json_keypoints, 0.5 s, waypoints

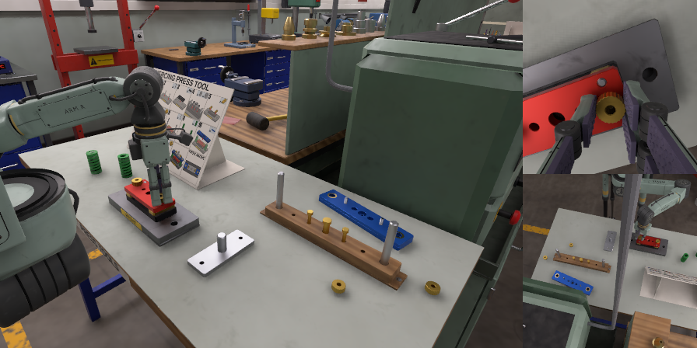R 512 177 86, 0 0 -100, -35 -94 0, 23. Base. Camera 198 -429 485, 65 60 -47, 68 -73 2
{"arm": {"points": [512.0, 176.9, 205.6, 519.8, 197.7, 85.7, 504.6, 157.3, 85.5]}, "base": [0.0, 0.0, 0.000]}

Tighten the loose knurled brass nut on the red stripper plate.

{"arm": {"points": [511.3, 176.3, 205.6, 521.8, 204.1, 85.7, 501.3, 149.6, 85.5]}, "base": [-0.1, 0.0, 0.000]}
